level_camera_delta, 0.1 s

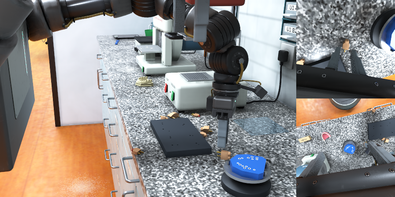R 74 80 631, 0 100 0, -21 0 98, 110. L 192 383 794, -3 99 -14, -33 -15 -93, 26. Camera 429, 0 32 95, 100 0 0

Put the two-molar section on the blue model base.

R500500500 L498503500502499500500
